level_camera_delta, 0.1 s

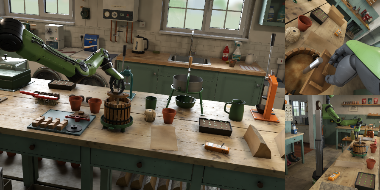R -113 526 1563, -2 99 -11, 97 0 -23, 23, tips 15 27 124, 24 65 125, 7 65 125, -10 43 55. Base. Camera 766, 2 33 95, 100 -7 0

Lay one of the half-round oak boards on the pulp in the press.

R500502500500500500485t502519494i499492498m499489496r500499500 B500500500
